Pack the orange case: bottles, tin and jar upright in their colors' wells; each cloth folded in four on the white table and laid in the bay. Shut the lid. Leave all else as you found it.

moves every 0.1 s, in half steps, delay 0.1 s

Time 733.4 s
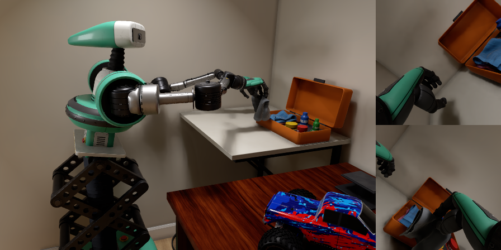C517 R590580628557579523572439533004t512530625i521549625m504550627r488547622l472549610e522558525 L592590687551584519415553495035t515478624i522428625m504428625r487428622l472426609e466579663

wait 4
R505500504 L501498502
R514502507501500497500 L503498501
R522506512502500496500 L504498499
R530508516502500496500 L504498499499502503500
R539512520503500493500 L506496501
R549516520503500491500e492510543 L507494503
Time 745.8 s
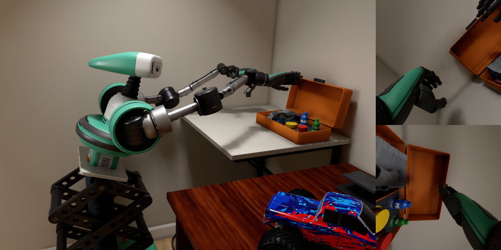C517 R623572612577542452561474575030t556603574i527643597m505654602r483645597l460623585e524568547 L599577689560577523422562494035t515478624i522428625m504428625r487428622l472426609e477593669

R509494477472504487500 L502486499501498494500
R510494479472502487500 L502486499
R510494479473502489500 L503486501501498497500
R508494480473502489500 L502486499501498494500
R508496483472502487500 L502486499
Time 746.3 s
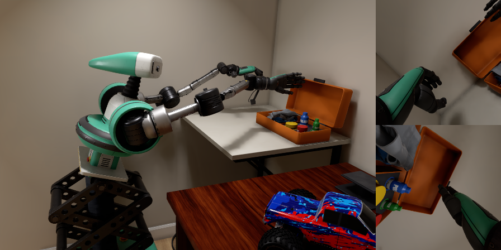C517 R627570605580516442560487579030t556603574i527643597m505654602r483645597l460623585e525568545 L600573689563574524425566493035t515478624i522428625m504428625r487428622l472426609e477593668

R508496483472502487500 L503488501499498496500
R508494483472502487500 L503488501499498496500
R507494486472502487500e498494494 L502488499501500494500
R506494487472502487500 L502486499501500494500
R506492487473504489500 L502486499
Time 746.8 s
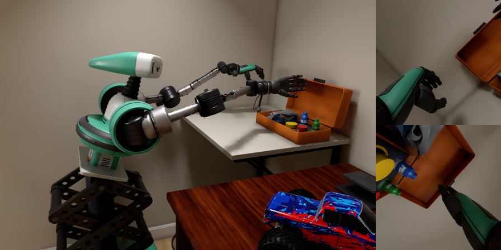C517 R629568601579491440560500580030t556603574i527643597m505654602r483645597l460623585e525568543 L601570689566571525428569493035t515478624i522428625m504428625r487428622l472426609e478592668

R506490484475504488500 L503486498499498496500
R506492484473502489500 L503488498499498496500
R506494484472502487500e507510486 L503488501499498496500
R506492487472502487500e508512487 L503486501
R506494487472504487500e506514487 L503488501502500496500
